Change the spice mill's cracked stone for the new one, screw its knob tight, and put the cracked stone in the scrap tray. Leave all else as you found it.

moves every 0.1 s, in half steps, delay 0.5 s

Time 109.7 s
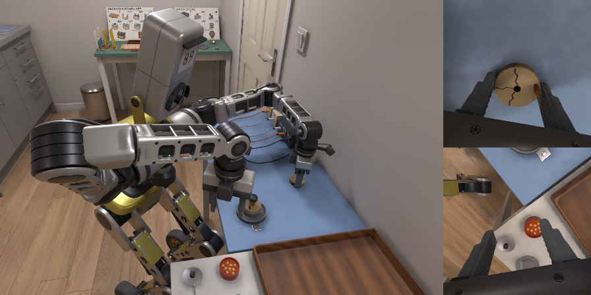C536 R507632359500600501596500474058e442564330 L575667427500600500475500403055e556613496

L498450501
R500500500500500500503 L483428499
L464422499
R500500500500500500494 L432442497e492470502
L406472496501500502500
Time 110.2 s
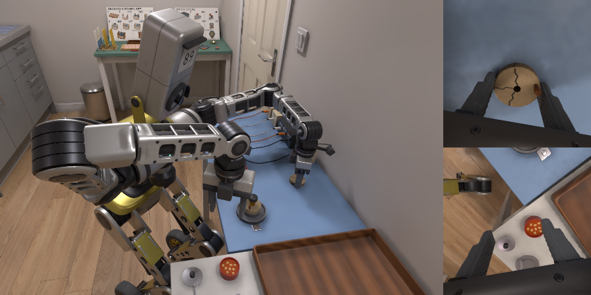C536 R507632359500600500596500474062e442564330 L575667427500600500475500403055e556613496

L396492498
L400498498
L419500498
L445500498
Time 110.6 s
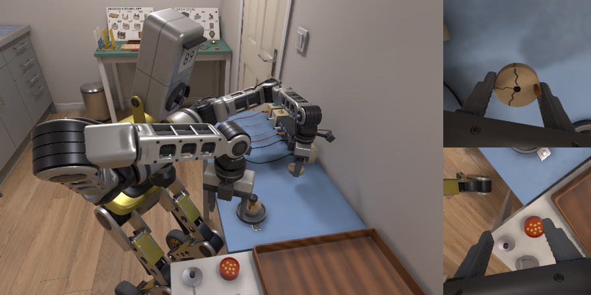C536 R507632359500600500596500474065e442564330 L570652427501600500475500403055e555609496

L471500499
hold
hold
hold
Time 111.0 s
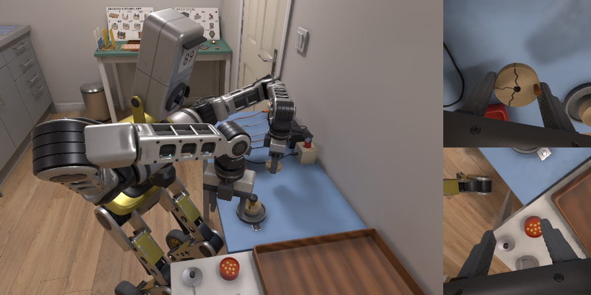C536 R507632359500600500596500474059e442564330 L548650426501600500475500403055e554606497

B496500500
B485500500
B469500500
R497498502500500500500 B455500500
B447500500
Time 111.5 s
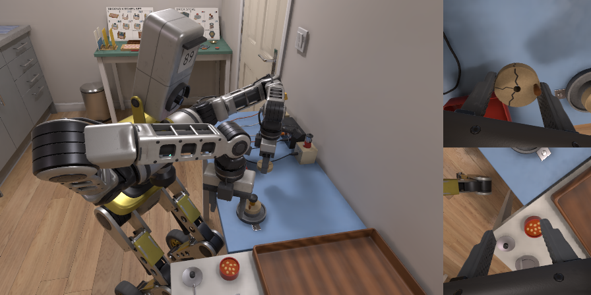C536 R507632359500600500596500474059e442564330 L543650426500600500475500403055e554605497

B445500500
B448500500
B456500500
B470500500
